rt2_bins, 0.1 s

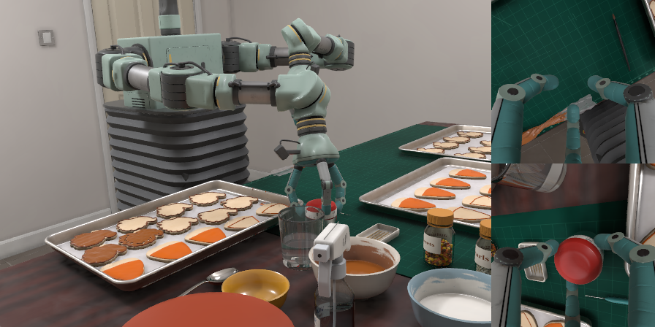R 725 -189 53, 30 -22 -93, -74 56 -37, 55, tips 0 -28 146, 35 17 145, -34 18 145. L 469 85 162, 26 -23 -94, 0 -97 24, 44, tips 0 30 146, 26 -15 147, -26 -15 146. Camera 1287 -939 397, -69 67 -25, 71 71 -6

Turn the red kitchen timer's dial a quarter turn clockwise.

0 128 128 129 128 128 123 184 128 128 128 128 128 128 128 128 128 128 128 128 128 128 128 175 128 128 128 128 128 128 128 128 128
